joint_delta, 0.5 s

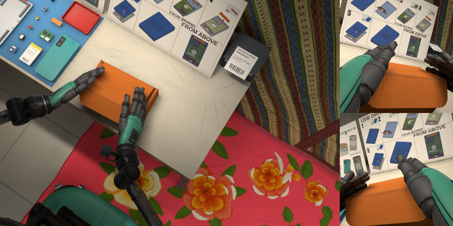R joints 41 38 -69 110 -6 -33 124, 487 61 111, 20 84 -51, 98 -17 10, 29, tips 55 104 74, 26 143 98, 5 153 102, -19 141 101, -40 119 89. L joints 2 49 -23 116 41 -19 67, 482 122 104, 25 -82 -51, -97 -22 -12, 29, tips 56 -104 74, 27 -143 98, 4 -153 102, -19 -144 97, -41 -121 87. Torso joints 299. Base. Camera 312 -240 1237, 22 13 -97, 54 -84 1

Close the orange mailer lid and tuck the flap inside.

R533473465505536391455501t500500500i500500500m499499500r501499501l500503496 L483426530529372370526501i500500499m500500499r502504505l502499500
